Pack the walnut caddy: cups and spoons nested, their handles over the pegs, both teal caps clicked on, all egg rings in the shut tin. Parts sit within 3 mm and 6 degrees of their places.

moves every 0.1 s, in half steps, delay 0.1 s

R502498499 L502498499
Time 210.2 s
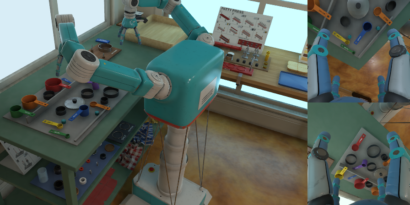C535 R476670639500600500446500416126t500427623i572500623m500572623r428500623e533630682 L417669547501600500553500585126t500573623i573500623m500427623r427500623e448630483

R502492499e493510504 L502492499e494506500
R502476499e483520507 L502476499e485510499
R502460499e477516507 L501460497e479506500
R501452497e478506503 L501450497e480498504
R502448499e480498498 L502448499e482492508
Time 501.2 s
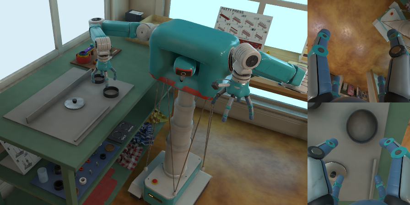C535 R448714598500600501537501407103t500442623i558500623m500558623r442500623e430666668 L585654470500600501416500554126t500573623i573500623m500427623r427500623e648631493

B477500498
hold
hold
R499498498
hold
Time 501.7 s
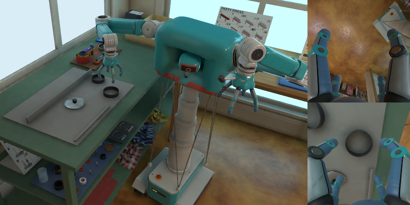C535 R454714607500600501537501407103t500442623i558500623m500558623r442500623e435666677 L590654478500600500416500554126t500573623i573500623m500427623r427500623e653631501

hold
hold
hold
hold
hold
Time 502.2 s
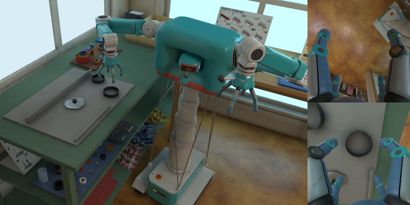C535 R454714607500600501537501407103t500442623i558500623m500558623r442500623e435666677 L591654479500600500416500554126t500573623i573500623m500427623r427500623e653631501

hold
R500522500
R500550500
R503570501498500501500
R503578501
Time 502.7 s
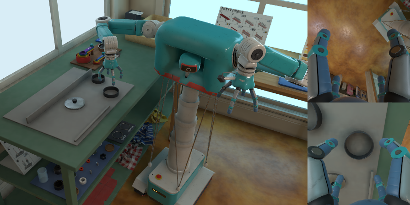C535 R454719607500600501537501407103t500442623i558500623m500558623r442500623e436669677 L591654479500600500416500554126t500573623i573500623m500427623r427500623e653631501

R501568502
R500554500
R500540500
R503528501
R503514501
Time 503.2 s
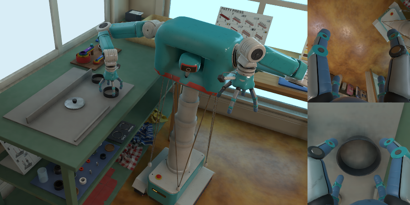C535 R454737607500600500537500407103t500442623i558500623m500558623r442500623e439679678 L591654479500600500416500554126t500573623i573500623m500427623r427500623e653631501

hold
hold
hold
Rt500505500i496500500m500495500r505500500
hold
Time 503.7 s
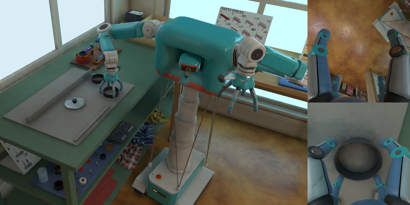C535 R454739607499600500537500407103t500442623i558500623m500558623r442500623e439680678 L591654479500600500416500554126t500573623i573500623m500427623r427500623e653631501

Ri496500500r505500500
Rt500502500i496500500m500495500r505500500
Rt500502500i496500500m500495500r505500500
Ri496500500m500495500r505500500
Rt500503500i496500500m500495500r505500500
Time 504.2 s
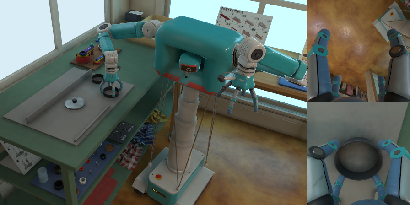C535 R454739607499600500537500407091t500447623i552500623m500552623r449500623e439680678 L591654479500600500416500554126t500573623i573500623m500427623r427500623e653631501

Rt500500501i499500500m500498500r502500500
Rt500504500i493500500m500493500r508500500
Rt500508500i487500499m500487499r513500499
Rt500510500i484500499m500485499r516500499
hold
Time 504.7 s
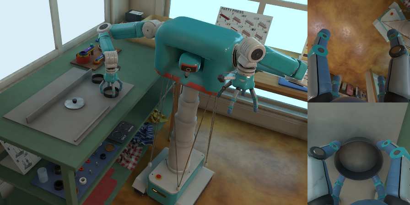C535 R454739607499600500537500407087t500449623i551500623m500549623r450500623e439680678 L591654479500600500416500554126t500573623i573500623m500427623r427500623e653631501

R501488502
R501470502
R500444500
R501420502
R499410509
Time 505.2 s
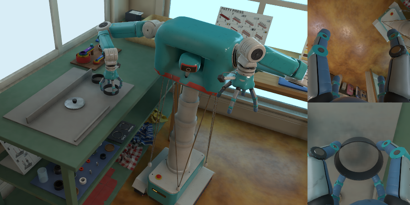C535 R454732607499600500537500407087t500449623i551500623m500549623r451500623e438677678 L591654479500600500416500554126t500573623i573500623m500427623r427500623e653631501

R495414523e499436521
R488436535e508420539
R483472545e520412548 Le500502500
R482492548e527430552
R481496546e530474547
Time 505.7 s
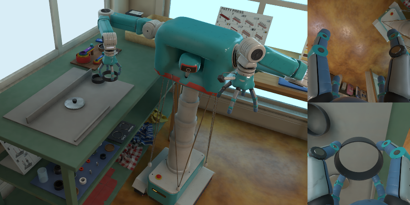C535 R452715614499600500537500407087t500449623i551500623m500549623r451500623e439657686 L591654479500600500416500554126t500573623i573500623m500427623r427500623e653631501

R478498555e537534562
R473498574e554566577
R467498588e569556583
R466498597e576542580
R467496599
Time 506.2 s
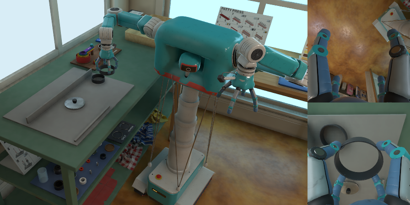C535 R444715632500600499537499407087t500449623i551500623m500549623r451500623e452663704 L591654479500600500416500554126t500573623i573500623m500427623r427500623e653631501

R469496600
R469498600
R472500602
R474498601e572520536
R475498598e566518527
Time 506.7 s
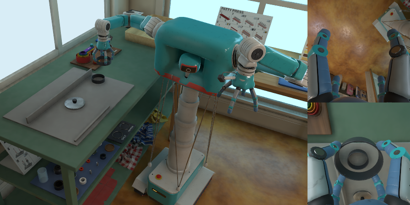C535 R436714660500600500537500407087t500449623i551500623m500549623r451500623e474671721 L591654479500600500416500554126t500573623i573500623m500427623r427500623e653632501

R478498600e558506523
R480498601e553498521
R480498601e548494518
R481498603
R484498602
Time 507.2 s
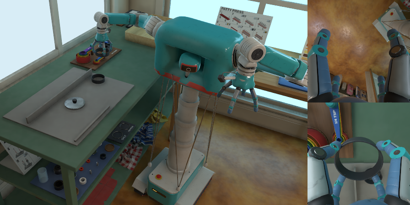C535 R430714687500600500537500407087t500449623i551500623m500549623r451500623e489673727 L591654479500600500416500554126t500573623i573500623m500427623r427500623e653631501

R487498603
R488496605501500502500e520510502
R489498604e516520499
R493500601
R495498602
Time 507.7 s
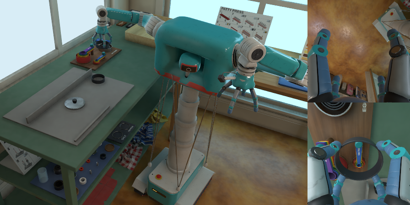C535 R426714716499600500537500407087t500449623i551500623m500549623r451500623e496674729 L591654479500600500416500554126t500573623i573500623m500427623r427500623e653631501

R500496603
R505498606e498496501 L500498500
R505510595e494512496
R501536567e489520493
R496554541e489526491
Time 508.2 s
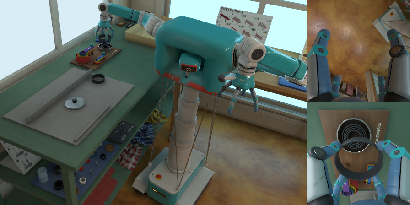C535 R426715744499600500537500407087t500449623i551500623m500549623r451500623e496672729 L591654479500600500416500554126t500573623i573500623m500427623r427500623e653631501

R497552518
R499540503
R500518500
hold
hold
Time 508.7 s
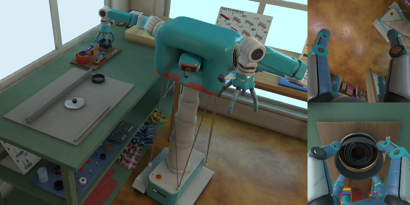C535 R425727749500600500537500407087t500449623i551500623m500549623r451500623e494678727 L591654479500600500416500554126t500573623i573500623m500427623r427500623e653631501

R500508500
R499520498502500499500
R500522500i485499499m501486499r515499499
R500520500i485499499m501486499r515499499
R500518500i485499499m501486499r515499499
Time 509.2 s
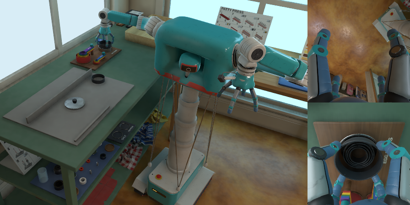C535 R425730749500600501537501407087t500449623i551500623m500549623r451500623e494679727 L591654479500600500416500554126t500573623i573500623m500427623r427500623e653631501

R500514500i485499499m501486499r515499499
R500508500i485499499m501486499r515499499
Ri485499499m501486499r515499499
Ri485499499m501486499r515499499
Ri485499499m501486499r515499499
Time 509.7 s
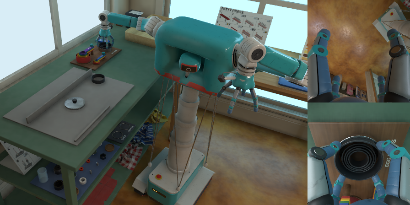C535 R425734749500600501537501407086t500449623i551500623m500549623r451500623e494681726 L591654479500600500416500554126t500573623i573500623m500427623r427500623e653631501

Rt500506500i489499500m501490500r511499500
R500498500t500502500i496500500m500496500r504500500
R500494500t500499500i501500500m500501500r499500500
Rt500498500i502500500m500502500r498500500
Rt500497500i503500500m500503500r497500500
Rt500496500i504500500m500504500r496500500
Rt500497500i503500500m500504500r496500500
